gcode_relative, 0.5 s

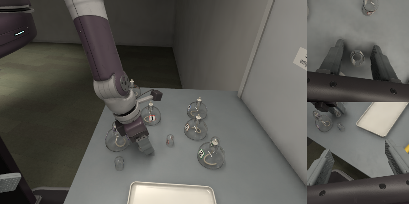R 331 -309 158, 59 57 -57, 65 -76 -8, 94. L 496 -38 22, 34 13 -93, 32 -95 -1, 50. Camera 512 -432 423, 0 84 -54, 100 2 3

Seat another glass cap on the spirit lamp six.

T2 G91 G1 X-0.2 Y0.6 Z-0.4 A0.1 B0.1 C0.0 S0.0
